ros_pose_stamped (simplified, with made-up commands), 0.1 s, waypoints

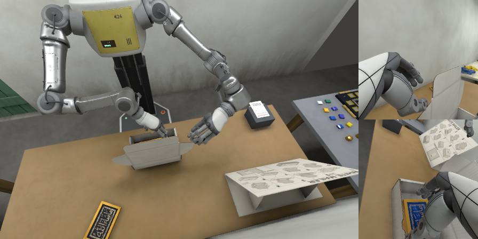R 554 120 109, 1 0 -100, 55 84 1, 87, tips 10 0 134, 24 103 137, 7 103 135, -11 104 131. L 692 273 281, 1 -77 -64, -83 36 -43, 35, tips 15 -27 133, 25 -77 135, 7 -78 135, -12 -78 131. Base. Camera 1005 153 877, -54 11 -83, 20 98 0
right_pose: {position: {x: 0.5537, y: 0.1198, z: 0.1086}, orientation: {x: 0.285, y: 0.958, z: 0.003, w: 0.004}}
right_gripper: {position: 0.0867}
right_thumb: {thumb_x: 0.0103, thumb_y: -0.0002, thumb_z: 0.1341}
right_index: {index_x: 0.0242, index_y: 0.1028, index_z: 0.1375}
right_middle: {middle_x: 0.0068, middle_y: 0.1026, middle_z: 0.1355}
right_ring: {ring_x: -0.0113, ring_y: 0.1035, ring_z: 0.1312}
left_pose: {position: {x: 0.6920, y: 0.2726, z: 0.2806}, orientation: {x: 0.424, y: -0.801, z: 0.374, w: 0.195}}
left_gripper: {position: 0.0346}
left_thumb: {thumb_x: 0.0147, thumb_y: -0.0268, thumb_z: 0.1334}
left_index: {index_x: 0.0247, index_y: -0.0766, index_z: 0.1350}
left_middle: {middle_x: 0.0066, middle_y: -0.0785, middle_z: 0.1349}
left_ring: {ring_x: -0.0118, ring_y: -0.0779, ring_z: 0.1309}
base: {forward: 0.0000, left: 0.0000, turn_left: 0.000}

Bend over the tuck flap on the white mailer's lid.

right_pose: {position: {x: 0.5451, y: 0.1264, z: 0.1071}, orientation: {x: 0.209, y: 0.978, z: 0.000, w: 0.002}}
right_gripper: {position: 0.0871}
right_thumb: {thumb_x: 0.0104, thumb_y: -0.0011, thumb_z: 0.1339}
right_index: {index_x: 0.0247, index_y: 0.1072, index_z: 0.1359}
right_middle: {middle_x: 0.0068, middle_y: 0.1029, middle_z: 0.1359}
right_ring: {ring_x: -0.0114, ring_y: 0.1036, ring_z: 0.1312}
left_pose: {position: {x: 0.6917, y: 0.2733, z: 0.2805}, orientation: {x: 0.426, y: -0.801, z: 0.374, w: 0.193}}
left_gripper: {position: 0.0354}
left_thumb: {thumb_x: 0.0138, thumb_y: -0.0240, thumb_z: 0.1342}
left_index: {index_x: 0.0247, index_y: -0.0775, index_z: 0.1359}
left_middle: {middle_x: 0.0066, middle_y: -0.0774, middle_z: 0.1358}
left_ring: {ring_x: -0.0113, ring_y: -0.0781, ring_z: 0.1309}
